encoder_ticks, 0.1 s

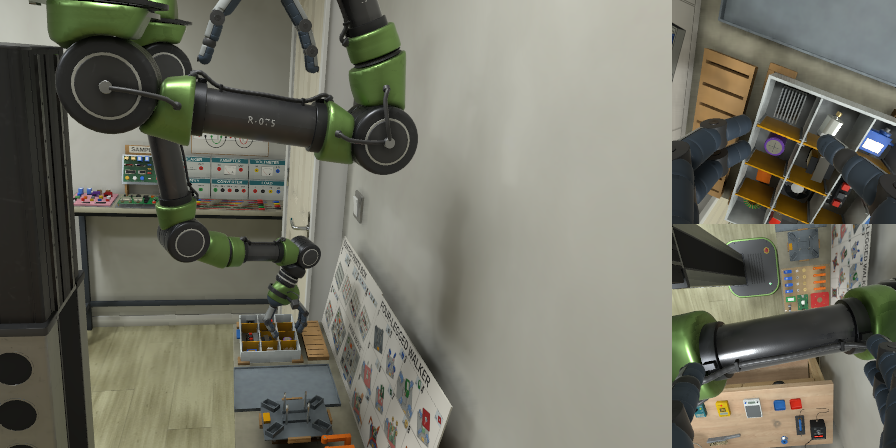R joints -4 76 129 -3 115 2, 274 -202 1619, 0 0 -100, 100 0 0, 126, tips 0 -75 146, 12 74 147, -12 74 147. L joints 23 2 80 -4 -113 -9, 406 360 881, 15 3 -99, -96 -25 -15, 53, tips 0 36 146, 12 -34 147, -12 -34 147. Torso joints 829. Base. Camera 235 -981 1625, 20 93 -30, 98 -18 8
2003,2912,3519,2016,3354,2069,126,0,-75,146,12,74,147,-12,74,147,2306,2076,2956,1999,761,1947,53,0,36,146,12,-34,147,-12,-34,147,829,0,0,2048

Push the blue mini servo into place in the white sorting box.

2003,2913,3520,2016,3353,2069,126,0,-75,146,12,74,147,-12,74,147,2342,2057,2987,2050,767,2000,60,0,41,146,12,-39,147,-12,-39,147,829,0,0,2048
